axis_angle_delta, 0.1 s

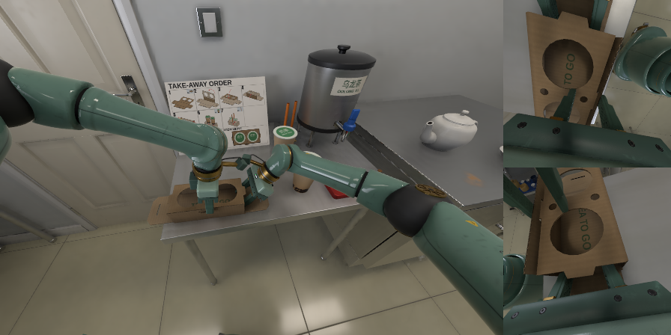R 516 103 17, -23 62 -75, 94 35 0, 48. L 446 177 72, -5 12 -99, -95 -30 1, 42. Base. Camera 185 13 487, 71 11 -69, 15 -99 0

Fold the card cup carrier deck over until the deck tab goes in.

right position: 0.0 0.0 -0.4; rotation: -0.92 -0.19 0.35 0.4; gripper: 4.8
left position: 0.5 0.2 -0.1; rotation: -0.16 0.99 -0.01 1.6; gripper: 3.7
base: 0.0 0.0 0.0
